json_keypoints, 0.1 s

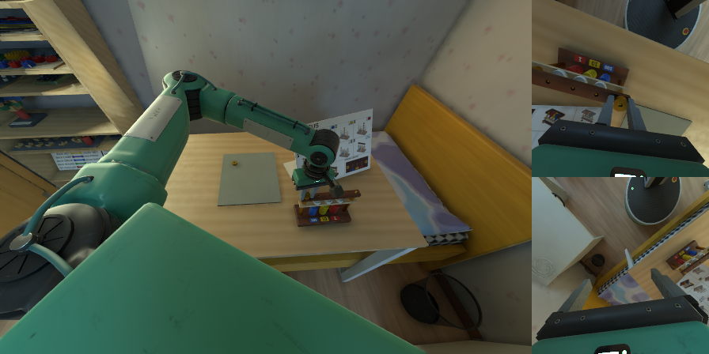R 375 -419 463, 0 0 -100, 0 100 0, 110. L 474 59 162, 0 1 -100, -63 77 1, 24. Base. Head 27 51. Camera 122 33 662, 56 29 -78, 45 -89 0
{"right": {"points": [374.9, -418.9, 583.2, 374.8, -483.6, 463.1, 374.7, -353.6, 463.3]}, "left": {"points": [474.7, 58.6, 282.2, 460.5, 76.5, 162.3, 488.5, 42.4, 162.1]}, "base": [0.0, 0.0, 0.000], "head": [0.470, 0.889]}

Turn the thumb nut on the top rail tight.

{"right": {"points": [375.3, -418.6, 583.1, 375.2, -483.5, 463.0, 375.1, -353.5, 463.2]}, "left": {"points": [474.9, 58.5, 282.5, 472.6, 69.2, 162.5, 477.4, 49.7, 162.4]}, "base": [-0.1, 0.2, 0.000], "head": [0.467, 0.888]}
